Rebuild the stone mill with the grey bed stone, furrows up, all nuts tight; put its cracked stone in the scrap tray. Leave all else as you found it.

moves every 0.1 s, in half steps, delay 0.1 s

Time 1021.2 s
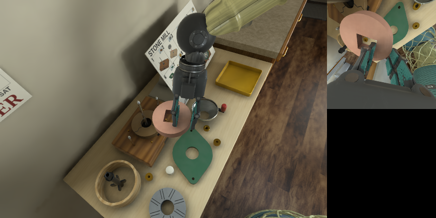C555 R504617320486592462598508484038e620515360

R543598478499480502500e488536530
R543598478499482502500e485538527
R543596478499484502500e484538524
R540592479499486502500e482536522
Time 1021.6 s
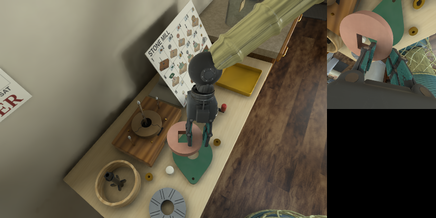C555 R513640315492591460600508498038e616524366

R530580485499492502500e478532516
R518564491e479526512
R507542498e485518508
R504524499
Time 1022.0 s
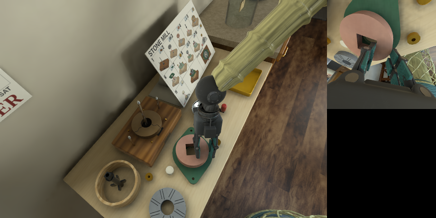C555 R517655313493591459600508501038e611530369

R502508501501498503500
hold
hold
R500498500500500500500
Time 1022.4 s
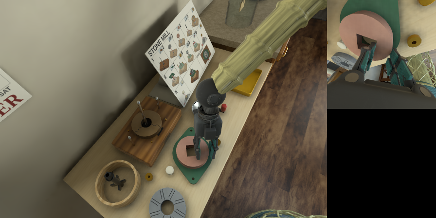C555 R517656313493591459600508502038e611530369

hold
hold
hold
R500496500
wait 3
R501500498500500500510
R501500498500500500505
hold
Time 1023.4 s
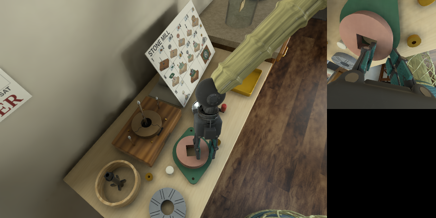C555 R517656313494591459600508502045e611530369

hold
R500498500
R500486500501500503500
R500474500
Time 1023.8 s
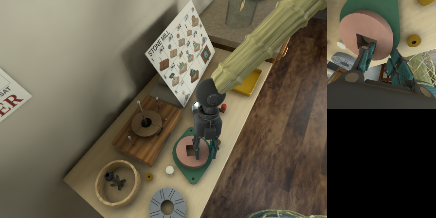C555 R517655313494591459600508502043e612529369

R502466501
R494460506500502500500
R468456521500508500500e506490494
R440456535503514499503e489494490
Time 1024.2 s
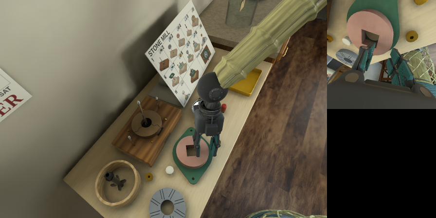C555 R516647315492591459600509501043e615526367

R417458541503522499500e472492483
R405460541502532501500e462486475
R400470537501546503500e455480464
R396480536501554504500e447478457
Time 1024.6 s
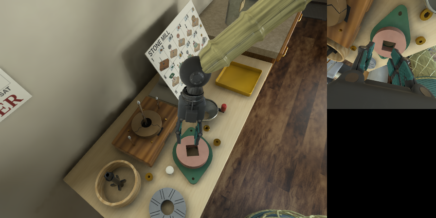C555 R498638324485592463598509481046e607523362

R397488538501544504500e444494465
R406496543499530502500e444512480
R429508536499518502500e454520492
R454514525501510503500
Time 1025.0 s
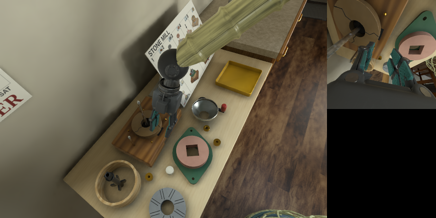C555 R477636332474591468588509454046e595525357

R479508512501504503500
R496502501
hold
hold
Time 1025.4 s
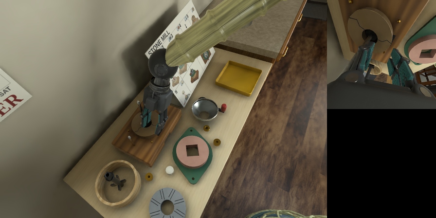C555 R473638334472591469587510451046e593526357

R497518501
R495534503
R495538503
R497528501
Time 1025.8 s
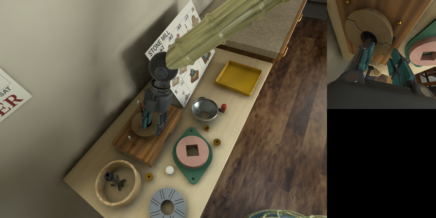C555 R472643335472591469587510451046e591529357

R501516498499500502482
hold
hold
hold
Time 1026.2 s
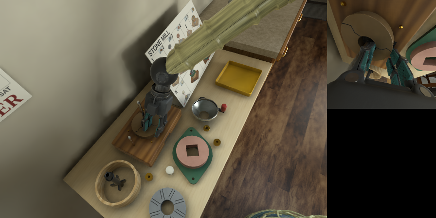C555 R472646335471591469587511451041e590530358

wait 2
R501490498
R501478498
R503460497e516482497
R506444494e523474493
R506426496e529466488
